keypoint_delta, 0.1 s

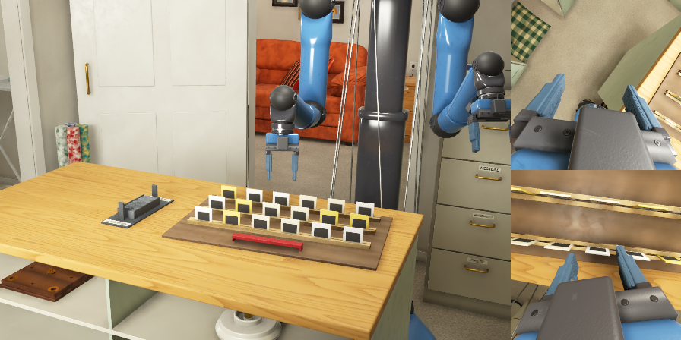R 81 516 1612, -1 98 -19, -100 0 3, 62. L 626 385 1464, 2 88 -48, -100 0 -5, 94. Base. Camera 629, 0 30 96, 100 -1 0

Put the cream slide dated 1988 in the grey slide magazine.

R501497488496499494496498498 L500500500 B500500500
